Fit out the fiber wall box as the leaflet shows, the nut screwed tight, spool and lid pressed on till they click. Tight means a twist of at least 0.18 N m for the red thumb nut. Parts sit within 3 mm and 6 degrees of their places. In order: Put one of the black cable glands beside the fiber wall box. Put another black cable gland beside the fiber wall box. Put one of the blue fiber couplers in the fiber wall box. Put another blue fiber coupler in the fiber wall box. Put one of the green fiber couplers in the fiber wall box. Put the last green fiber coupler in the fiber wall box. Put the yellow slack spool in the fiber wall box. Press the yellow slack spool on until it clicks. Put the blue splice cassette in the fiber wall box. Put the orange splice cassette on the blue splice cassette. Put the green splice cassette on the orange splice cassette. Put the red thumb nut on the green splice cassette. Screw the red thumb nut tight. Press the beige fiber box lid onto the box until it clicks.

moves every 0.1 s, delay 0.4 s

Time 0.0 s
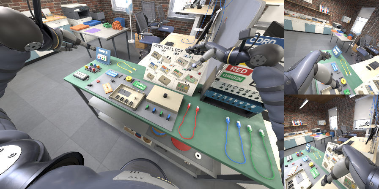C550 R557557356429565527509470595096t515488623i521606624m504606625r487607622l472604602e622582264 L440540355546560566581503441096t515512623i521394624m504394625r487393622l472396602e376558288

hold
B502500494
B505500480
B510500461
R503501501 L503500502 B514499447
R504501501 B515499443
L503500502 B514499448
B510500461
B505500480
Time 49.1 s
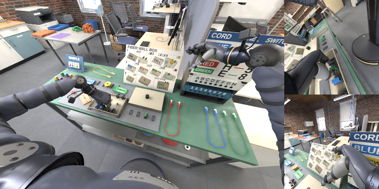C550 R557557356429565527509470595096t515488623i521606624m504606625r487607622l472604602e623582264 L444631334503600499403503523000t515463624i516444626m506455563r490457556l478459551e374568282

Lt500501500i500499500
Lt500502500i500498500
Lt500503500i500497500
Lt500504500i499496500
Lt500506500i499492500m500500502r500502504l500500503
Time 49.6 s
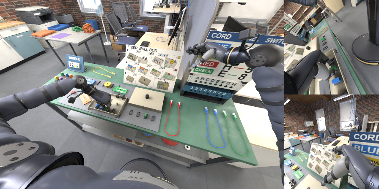C550 R557557356429565527509470595096t515488623i521606624m504606625r487607622l472604602e622582264 L444631334503600499403503523000t515465624i516443626m506455563r490457556l478459551e374568282

Lt501503500i499492500m500501507r500501504l500501503
Lt500501500i499497500m500501505r500502507l501502506
Lr500501504l501501503
L500498500m500501504r500500503l500500503
L500492500i500501500r500500502l500500502
L502485499r500500502
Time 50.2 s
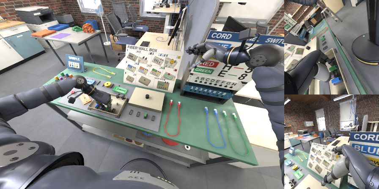C550 R557557356429565527509470595096t515488623i521606624m504606625r487607622l472604602e623582264 L444632334503600499403503523010t515471624i515435626m506456566r490458559l478459553e374568282

L512481498m500500502r500500502
L524481497m500499502r500500502l501500501e504499509
L537486495500501500500
L547493494
L552496493500502501500
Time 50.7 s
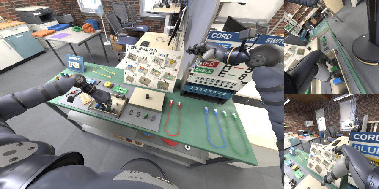C550 R557557356429565527509470595096t515488623i521606624m504606625r487607622l472604602e623582264 L444629334503600499403503522009t515470624i515435626m506458572r490459564l478460558e374567282

L554496493
L555496493501502500500
L554496492
L554496492500501501500e535511531
L553496492500502501500
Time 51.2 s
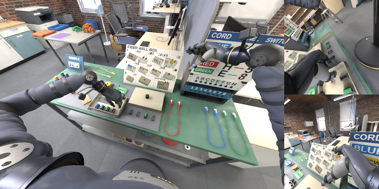C550 R557557356429565527509470595096t515488623i521606624m504606625r487607622l472604602e623582264 L464622332502600499403502524009t515470624i515435626m507457574r490459566l479460559e380572291

L549497493
L543499494501501500500
L530506496
L517512498
L506510499
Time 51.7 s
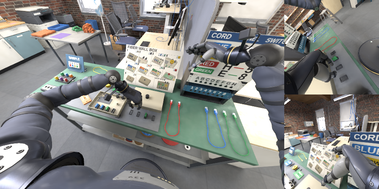C550 R557557356429566527509470595096t515488623i521606624m504606625r487607622l472604602e623582264 L493620328500600499404500527009t515470624i515435626m507457574r490459566l479460559e398580308

L501504499
L500501500
hold
L500500500
hold
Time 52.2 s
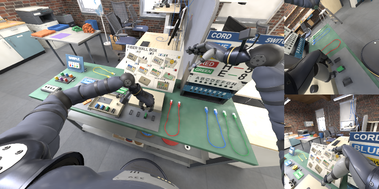C550 R557557356429565527509470595096t515488623i521606624m504606625r487607622l472604602e622582264 L507623326500600500404500528009t515470624i515435626m507457574r490459566l479460559e410585314

L499501499t500502500i500499500
L499505496500501500500
L498510493
L498515493500501500500
L498517495
L499514497
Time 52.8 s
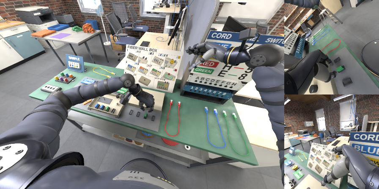C550 R557557356429565527509470595096t515488623i521606624m504606625r487607622l472604602e622582264 L507624326500600500404500528011t515471624i515435626m507457574r490459566l479460559e410585313

L500509499
hold
L500502500
hold
hold
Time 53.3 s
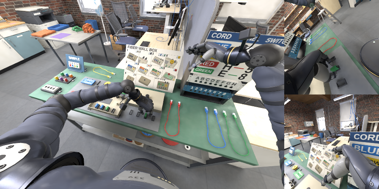C550 R557557356429565527509470595096t515488623i521606624m504606625r487607622l472604602e623582264 L507631323500600500404500530012t515472624i515434626m507457574r490459566l479460559e409588311

hold
Lt501494500i501506500
hold
Lt500495500i500507500
Lt500495500i500506500
Lt500496500i501506500
Lt500495500i501507499
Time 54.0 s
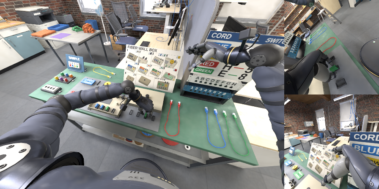C550 R557557356429565527509470595096t515488623i521606624m504606625r487607622l472604602e622582264 L507632323500600500404500530010t515471624i515436626m507457574r490459566l479460559e409588311

Lt500497499i501505498
L500500499t500493497i501509496m500500498r500500498l500500499
Lt501489496i502511496m500500497r500500497l500500497
L500500500m500500497r500500497
L500496500m500500497r500500497l501500498
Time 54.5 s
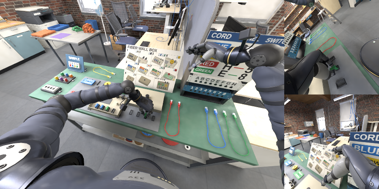C550 R557557356429565527509470595096t515488623i521606624m504606625r487607622l472604602e622582264 L507632323500600500404500530000t515465625i516443627m506457574r490459566l479460559e409588311

L499489500m500500497r500500497l501499498
L493482501m500500497r500500497l500499498
L483476503
L471478505m500500497r500500497l500500498
L458487507
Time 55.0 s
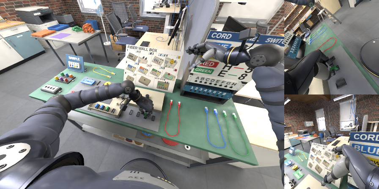C550 R557557356429565527509470595096t515488623i521606624m504606625r487607622l472604602e622582264 L507631323500600500404500530000t515464624i517445626m507457570r490459562l479460556e409588311

L451495507t502490497m500500497r500499497l500499498
L448499508e464481476
L448500508
L449500509m500499498r499499499l500499499
L451501508
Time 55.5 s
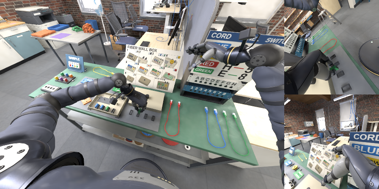C550 R557557356429565527509470595096t515488623i521606624m504606625r487607622l472604602e622582264 L495622325500600500404500530000t515464624i517445626m507456566r490459558l479459553e399582307

L454502508
L461504506
L470507505500500501500
L481510503
L491509502
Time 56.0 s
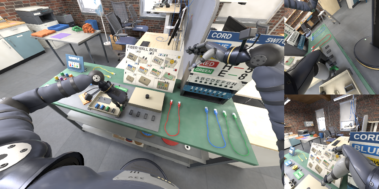C550 R557557356429565527509470595096t515488623i521606624m504606625r487607622l472604602e622582264 L467622329501600500404501530000t515464624i517445626m507455563r490458556l478458551e381573293

L498506500
L500503500
hold
hold
hold
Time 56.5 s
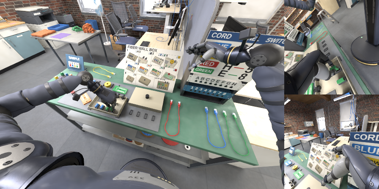C550 R557557356429565527509470595096t515488623i521606624m504606625r487607622l472604602e623582264 L453626332500600500404500530000t515464624i517445626m507455563r490458556l478458551e376569286

L500501500499498500500
L501502500499496499500
L500503500499495499500
L500503499499496499500
L500505499500497499500
L500507500
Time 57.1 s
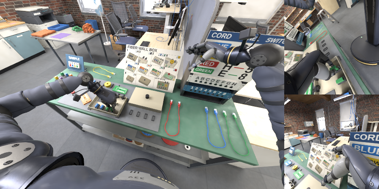C550 R557557356429565527509470595096t515488623i521606624m504606625r487607622l472604602e623582264 L453626332500600500404500529000t515464624i517445626m507455563r490458556l478458551e376569286

L500509500t503489497r500499499
L500509500
L500506500
hold
hold
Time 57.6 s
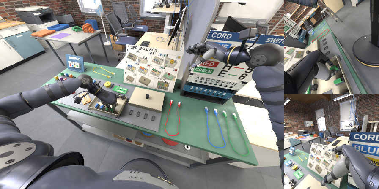C550 R557557356429565527509470595096t515488623i521606624m504606625r487607622l472604602e623582264 L453629332502600499403502522000t515464624i517445626m507455563r490458556l478458551e376569285

L500501500t502493498i501508498
Lt500497499i500503499
Lt500501500i500499500
Lt500502500i500498500
Lt500503500i500497500
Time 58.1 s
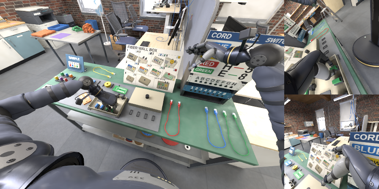C550 R557557356429565527509470595096t515488623i521606624m504606625r487607622l472604602e622582264 L453631332502600499403502522000t516464624i517445626m507455563r490457556l478458551e376570285

Lt500504500i499496500
Lt500507500i499491499m500501505r500502504l501502503
Lt500504500i499491499m500501504r500501503l501503504
Lt500501500i499496500m500501508r500502506l500501503
Lr500501504l500501502
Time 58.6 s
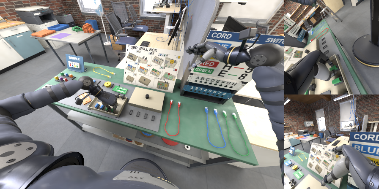C550 R557557356429565527509470595096t515488623i521606624m504606625r487607622l472604602e622582264 L453631332502600499403502523003t515467624i517443626m507455563r490457556l478458551e376570285

L500498500i500502500m500499504l500500502
L500492501m500500502r500500502
L498485503500499500500m499500502r500500502l500500502
L494483514500495500500m499500502r500500502
L490483527500490500500r500500502l500500502
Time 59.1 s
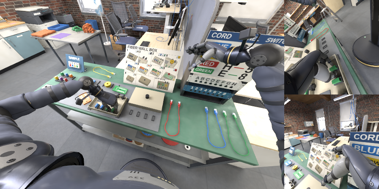C550 R557557356429565527509470595096t515488623i521606624m504606625r487607622l472604602e623582264 L453632332502600499403502523011t515471624i515434626m507457571r490460562l478460555e376570285

L486485540500487500500r500500502
L482489547500485501500m500500501l501500501
L481490550500483501500e509500515
L481490549500483501500
L482489549501483500500l500501501
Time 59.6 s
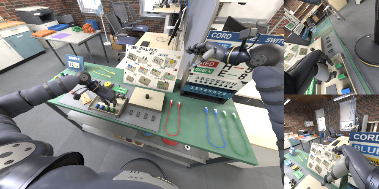C550 R557557356429565527509470595096t515488623i521606624m504606625r487607622l472604602e622582264 L451625338502600499401502515010t515471625i516435625m506457574r490460565l478460558e376569286

L482489550501483500500
L481490551501483501500
L481490549501484501500
L483491546501485501500
L485493540501486501500
